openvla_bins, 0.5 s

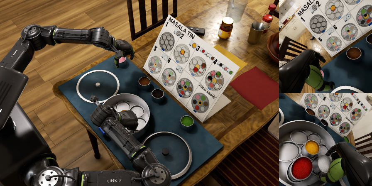R -53 145 1276, 1 61 79, 84 -44 33, 34, tips 15 13 124, 14 78 125, 6 45 63, -10 43 56, -22 42 51. L -69 -148 1427, -1 61 79, -78 50 -38, 45, tips 15 -6 125, 15 -87 126, 6 -44 74, -10 -40 66, -21 -39 60. Base. Camera 1158, 0 -61 -79

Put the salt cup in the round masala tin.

129 132 133 128 129 129 109 127 112 129 127 142 129 128 128 128 128 128 128 128 128 128 128 128 128 128 128 128 120 128 128 128 128 128 128 128 128 128 128 128 128 128 128 128 128 128 128
